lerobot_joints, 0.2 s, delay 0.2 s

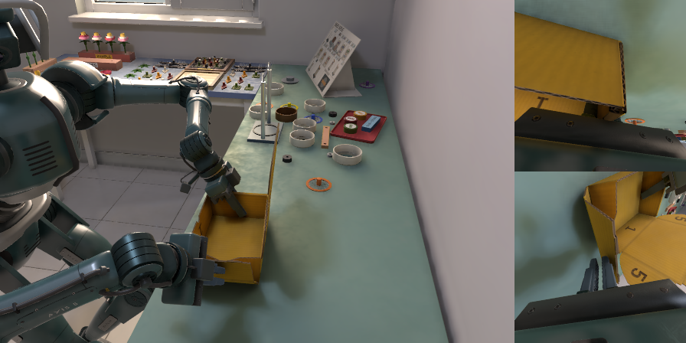R joints 64 57 -58 97 98 -61 34, 543 -197 865, 34 62 -70, -8 76 64, 8. L joints 81 35 -92 109 -129 81 -97, 516 117 783, 51 4 -86, -8 100 0, 9. Torso joints 253. Base. Camera 721 -722 1415, -16 84 -51, 98 19 0
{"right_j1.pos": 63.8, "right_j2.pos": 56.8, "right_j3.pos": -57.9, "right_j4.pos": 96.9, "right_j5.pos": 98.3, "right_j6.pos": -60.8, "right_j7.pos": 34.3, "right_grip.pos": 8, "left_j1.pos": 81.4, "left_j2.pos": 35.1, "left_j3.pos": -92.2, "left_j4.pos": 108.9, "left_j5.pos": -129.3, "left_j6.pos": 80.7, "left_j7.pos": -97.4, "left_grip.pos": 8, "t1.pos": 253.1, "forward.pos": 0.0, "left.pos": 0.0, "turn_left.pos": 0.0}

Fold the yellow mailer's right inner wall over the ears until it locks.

{"right_j1.pos": 69.4, "right_j2.pos": 51.8, "right_j3.pos": -61.7, "right_j4.pos": 107.0, "right_j5.pos": 79.8, "right_j6.pos": -61.1, "right_j7.pos": 55.0, "right_grip.pos": 37, "left_j1.pos": 80.1, "left_j2.pos": 34.9, "left_j3.pos": -93.4, "left_j4.pos": 109.0, "left_j5.pos": -132.6, "left_j6.pos": 79.8, "left_j7.pos": -95.3, "left_grip.pos": 6, "t1.pos": 252.2, "forward.pos": 0.0, "left.pos": 0.0, "turn_left.pos": 0.0}
